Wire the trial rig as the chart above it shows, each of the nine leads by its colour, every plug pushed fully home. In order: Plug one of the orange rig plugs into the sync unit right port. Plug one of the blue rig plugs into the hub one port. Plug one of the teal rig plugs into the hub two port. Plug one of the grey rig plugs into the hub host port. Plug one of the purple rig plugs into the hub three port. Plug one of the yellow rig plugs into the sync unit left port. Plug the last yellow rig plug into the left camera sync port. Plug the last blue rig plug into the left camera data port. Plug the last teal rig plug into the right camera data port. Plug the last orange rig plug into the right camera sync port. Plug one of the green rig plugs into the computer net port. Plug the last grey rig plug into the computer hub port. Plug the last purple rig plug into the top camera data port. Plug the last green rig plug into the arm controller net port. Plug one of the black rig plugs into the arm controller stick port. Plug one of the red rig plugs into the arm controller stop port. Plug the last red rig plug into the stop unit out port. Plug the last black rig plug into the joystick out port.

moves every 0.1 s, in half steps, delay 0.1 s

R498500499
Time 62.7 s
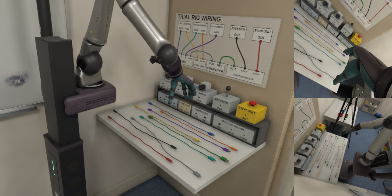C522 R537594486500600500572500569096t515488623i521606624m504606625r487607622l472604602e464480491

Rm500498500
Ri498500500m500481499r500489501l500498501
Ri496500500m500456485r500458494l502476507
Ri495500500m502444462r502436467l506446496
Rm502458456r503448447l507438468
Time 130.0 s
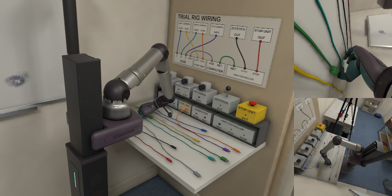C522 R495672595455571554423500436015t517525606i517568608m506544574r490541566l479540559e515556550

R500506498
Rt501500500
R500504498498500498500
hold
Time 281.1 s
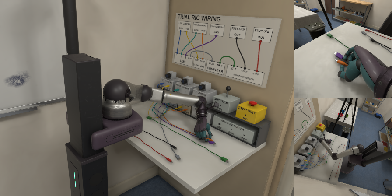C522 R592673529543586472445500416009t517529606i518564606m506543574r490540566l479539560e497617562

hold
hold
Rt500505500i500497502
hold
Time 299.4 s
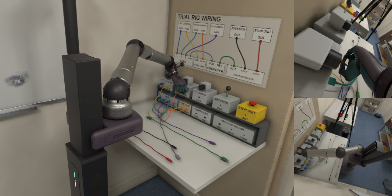C522 R560634610510599507557500418000t519537606i518557608m506545562r490544555l478542551e483554563

Rm500500501
hold
hold
R495498495
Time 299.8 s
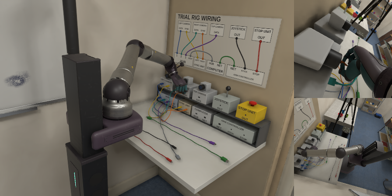C522 R560634610510599507557500418000t519536606i518557608m506545562r489544555l478543550e483554563

R492498490
R490498490
R490498490
R494498491
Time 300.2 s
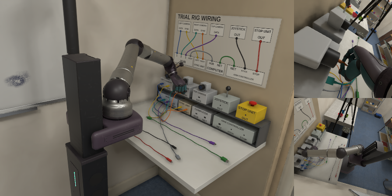C522 R559634609510599507557500418000t519536606i518557608m506545563r489544555l478543550e482553563

R495498493
hold
hold
hold
hold
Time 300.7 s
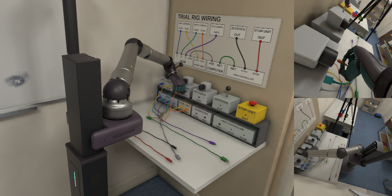C522 R558634608510599507557500418000t519537606i518557608m506545563r489544555l478543550e481552562

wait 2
R509504498497492504500
R515508499495486505500
R516508501
R514504503
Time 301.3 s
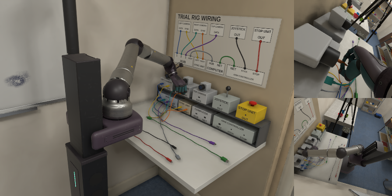C522 R559635609508600505561499421000t519537606i518557608m506545563r489544555l478543550e482553562

R509500504
R507498504t501510494r500500501l501499500
R506496503
R506494503
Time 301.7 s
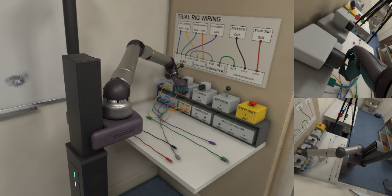C522 R561636609507600505562499422000t518537606i518557608m506545563r489544556l478542551e484554563

R506496503t502512493i503488492
Rt502515492i503486491
Rt503517490i504483489
R504498503502498500500t503519488i504481487
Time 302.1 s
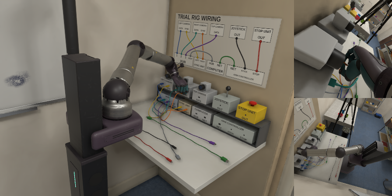C522 R561635610507600504562499422000t518537605i518557608m506545563r490543556l478542551e485555563

Rt504521486i505480485
Rt504522485i505479484
hold
hold
hold
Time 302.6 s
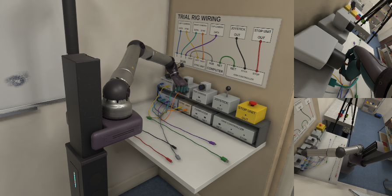C522 R561635610507600505563500422000t517537606i518557608m506545563r490543556l478542551e485555563

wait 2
R502500498
R501502496
R497502493
R495500493
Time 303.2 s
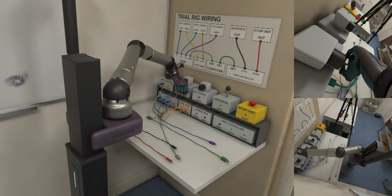C522 R561635610507600505563500422000t517537606i518557608m506545563r490543556l478542551e485554563

hold
Rt503518488i504482487r500500499
Rt503514491i503485490m500501498r500501498l500501499
Rt502509494i502489493
